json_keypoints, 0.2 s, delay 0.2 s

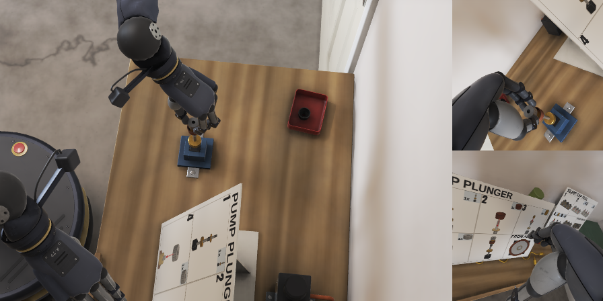R 621 -8 312, 0 0 -100, 100 0 0, 96, tips 15 -12 123, 21 106 124, 4 106 125, -13 107 122, -28 104 102. L 511 342 146, -1 1 -100, -98 -20 1, 13, tips 16 -33 124, 24 -61 125, 6 -61 125, -10 -40 63, -21 -40 56. Base. Camera 927 -73 1360, -25 31 -92, 77 64 1
{"right": {"points": [621.1, -7.5, 432.1, 563.1, -7.6, 312.1, 679.1, -7.5, 312.1], "thumb": [14.9, -12.0, 123.1], "index": [21.1, 105.6, 124.2], "middle": [4.0, 106.3, 125.3], "ring": [-12.5, 106.7, 121.6], "little": [-28.2, 104.4, 102.2]}, "left": {"points": [512.3, 340.6, 266.3, 494.8, 338.6, 146.4, 527.3, 345.1, 146.2], "thumb": [16.4, -32.9, 123.8], "index": [23.7, -60.7, 125.3], "middle": [5.7, -61.3, 124.6], "ring": [-10.1, -40.2, 62.9], "little": [-21.0, -39.6, 56.5]}, "base": [0.0, 0.0, 0.000]}

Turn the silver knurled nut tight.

{"right": {"points": [622.4, -8.2, 431.3, 564.3, -8.1, 311.3, 680.3, -8.2, 311.3]}, "left": {"points": [511.7, 342.1, 266.1, 502.6, 347.7, 146.2, 520.1, 337.6, 146.1], "thumb": [15.8, -44.9, 119.8], "index": [22.7, -52.7, 123.3], "middle": [5.7, -55.5, 122.6], "ring": [-10.0, -40.3, 58.8], "little": [-20.8, -39.5, 53.6]}, "base": [0.1, 0.0, 0.000]}
